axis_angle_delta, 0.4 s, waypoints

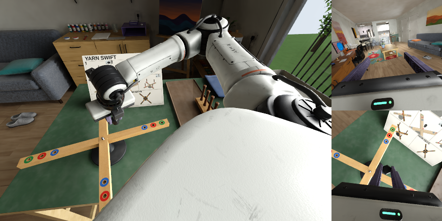R 488 -239 152, 46 -14 -88, -29 -96 0, 30. L 2 657 388, 90 42 -7, 43 -90 0, 128. Base. Head -55 44. Camera 117 -67 538, 41 -59 -69, -82 -57 0

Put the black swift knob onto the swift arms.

right position: 0.8 6.7 -0.8; rotation: 0.00 -0.04 1.00 4.9; gripper: 0.0
left position: 0.0 0.0 0.0
base: 0.0 0.0 0.0
head: 0.1 0.0
